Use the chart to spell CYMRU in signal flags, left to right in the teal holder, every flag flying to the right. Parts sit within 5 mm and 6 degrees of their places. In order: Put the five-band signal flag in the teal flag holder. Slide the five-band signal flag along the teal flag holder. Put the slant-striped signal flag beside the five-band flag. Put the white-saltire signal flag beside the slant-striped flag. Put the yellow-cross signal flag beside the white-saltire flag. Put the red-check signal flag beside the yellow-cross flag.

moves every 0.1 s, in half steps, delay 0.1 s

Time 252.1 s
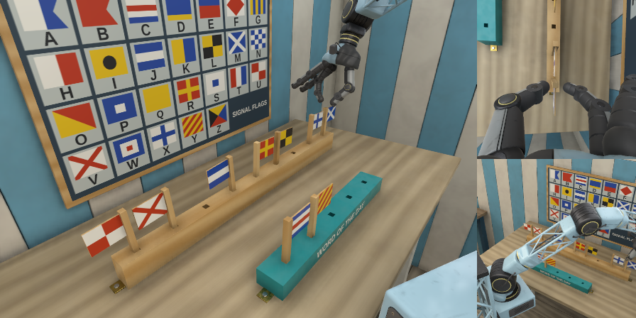C527 R575572497467591476430493571025t500475675i530623659m500523678r470623659e616473405

R497536499t500504500m500495500
R499530498
R499520498t500504500m500495500
R500512500t500504500m500495500
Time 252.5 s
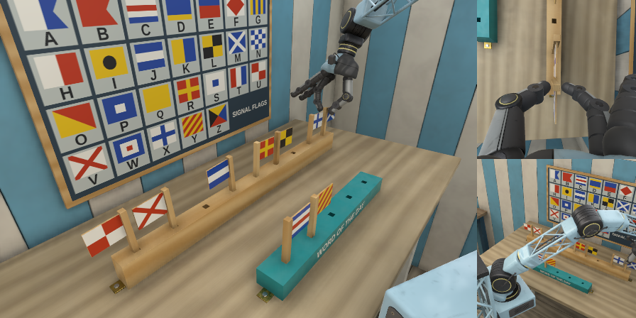C527 R575579496467591476430493571018t500478675i530622659m500519678r470622659e616475406

R500504500t500504500m500495500
Rt500504500m500495500
Rt500504501m500495500
Rt500501499m500496498r500502498
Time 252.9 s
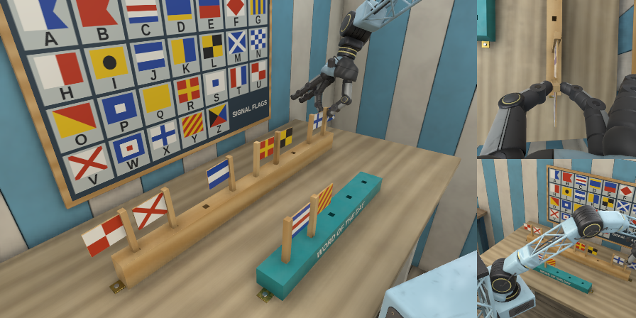C527 R575580496467591476430493571010t500481676i530622659m500514679r470622659e616475406

Rt500506497i500499500m500488494r500499500
Rt500512494i500495504m500480490r500496504
R500498500t500513494i500493506m500480490r500493505
R500488500t500513495i500494505m500480491r500493505
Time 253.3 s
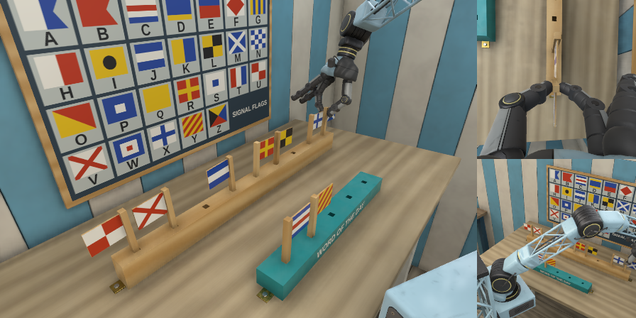C527 R575580496467591476430493571007t500482675i530616664m500512677r470618663e616475406

R500478500i500495503r500492506
R502468499i500495503r500492505
R504460501r500493505
R508454498
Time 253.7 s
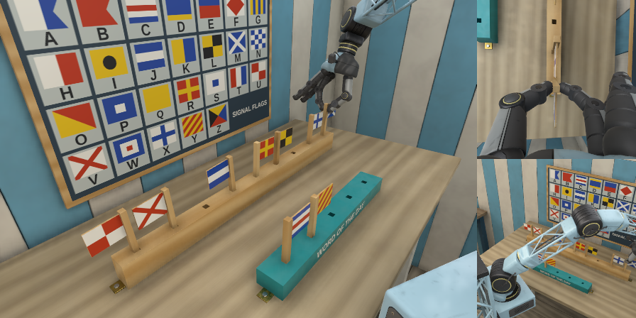C527 R575575497467592477430493571006t500483675i530605672m500512677r470608670e616473405

R511456490i500504497r500496502
R521464472i500505497r500501499
R530476455r500501499
R532486442r500498501
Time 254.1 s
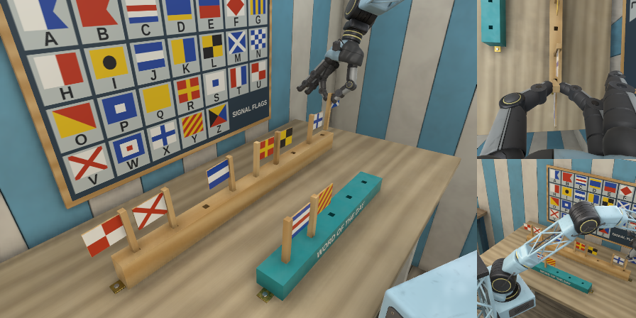C527 R578566492467592477430493571006t500483675i530604673m500512677r470605672e618466398

R520492433
R498496416
R476498405499500498500r500497501
R457500400501500497500
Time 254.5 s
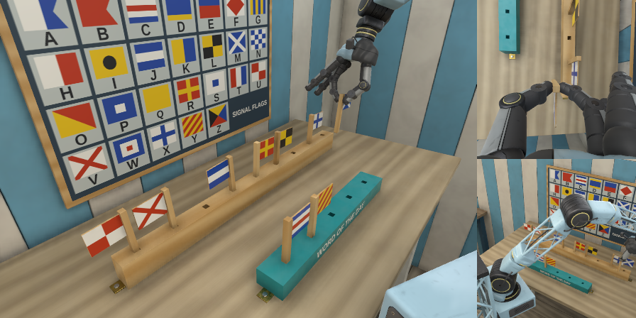C527 R581565476467592477430493571006t500483675i530608670m500512677r470602673e619454385

R447500401r500497501
R443500403499498498500r500496502
R440502406499498498500r500495502
R438502406501500497500
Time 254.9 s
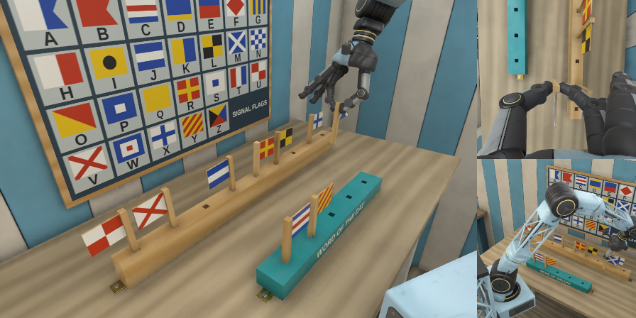C527 R569565455468592478429493571006t500483675i530608670m500512677r470598675e614443371

R436502407
R436502407
R438504406
R442504405499500498500
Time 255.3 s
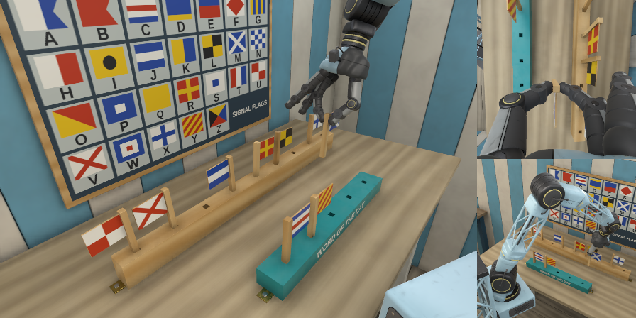C527 R556566434469593479430493571006t500483675i530608670m500512677r470595676e608435358

R445504402
R450506403502500499500
R462508407
R481510416
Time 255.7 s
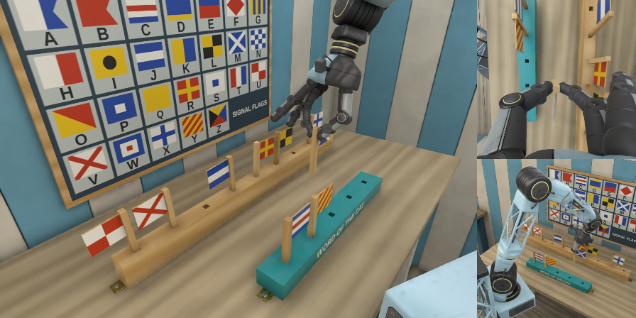C527 R544568413470593480430492571006t500483675i530608670m500512677r470595676e604430344

R503514430
R523518440499500498500
R534520449
R531518460
